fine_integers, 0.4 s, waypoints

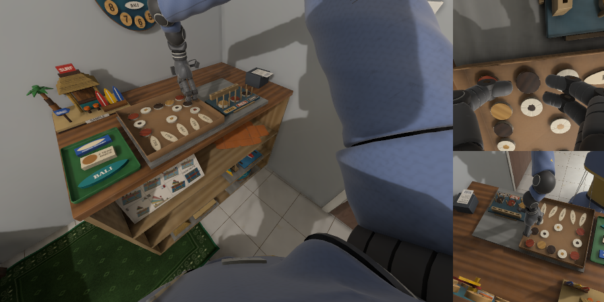R 886 5 62, 1 0 -100, -95 -31 -1, 48, tips 0 -36 159, 15 35 161, -15 34 160. Base. Camera 134 -21 456, 65 -15 -74, -23 -97 0
88574,527,6154,-25397,18416,-82,4817,0,-3607,15873,1517,3511,16058,-1517,3408,16008,0,0,0

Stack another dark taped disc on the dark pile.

88536,568,2959,-25370,18411,-93,4801,0,-3628,15877,1517,3521,16048,-1517,3403,16017,-6,13,0
